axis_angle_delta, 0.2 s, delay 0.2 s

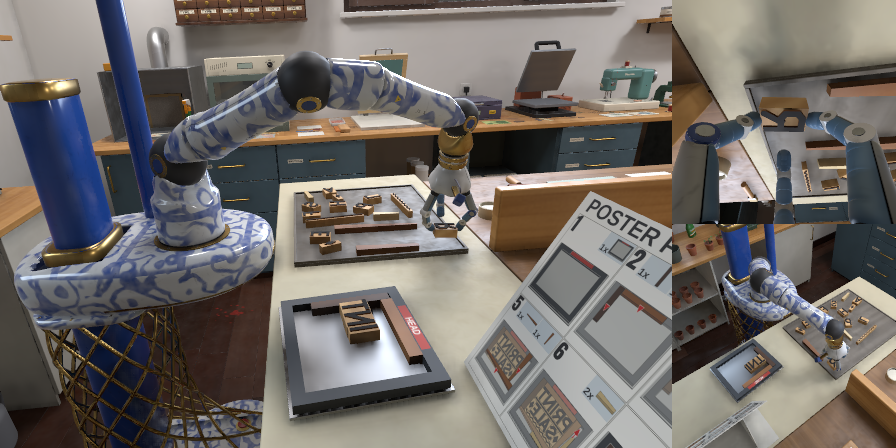R 628 3 69, 2 24 -97, -80 59 13, 54, tips 0 -37 146, 31 18 146, -29 17 145. Base. Camera 298 -879 452, 8 92 -39, 99 -11 -4

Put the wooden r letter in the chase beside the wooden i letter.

position: -4.7 -7.3 1.0; rotation: -0.15 0.19 -0.97 34.2; gripper: 5.1; thumb: 0.0 0.2 0.0; index: -0.2 -0.3 -0.1; middle: 0.0 0.0 0.0
base: 0.0 0.0 0.0
